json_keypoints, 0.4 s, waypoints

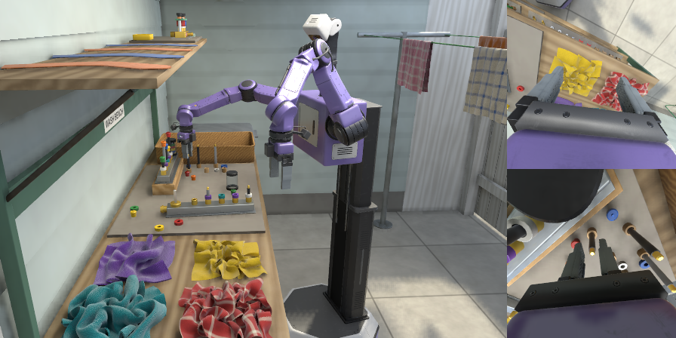R 567 -482 107, 0 0 -100, -66 -75 0, 28. L 405 426 291, 0 0 -100, 0 100 0, 94. Base. Camera 823 1552 749, -27 -90 -33, -96 28 0
{"right": {"points": [567.1, -481.9, 227.3, 582.6, -464.2, 107.2, 551.2, -500.2, 107.3]}, "left": {"points": [404.9, 425.4, 410.9, 405.0, 482.5, 290.9, 404.9, 368.5, 290.8]}, "base": [0.0, 0.0, 0.000]}

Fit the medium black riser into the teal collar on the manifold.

{"right": {"points": [566.7, -482.1, 210.7, 582.3, -464.4, 90.7, 550.8, -500.4, 90.8]}, "left": {"points": [404.7, 425.5, 410.9, 404.8, 482.6, 290.9, 404.7, 368.6, 290.8]}}
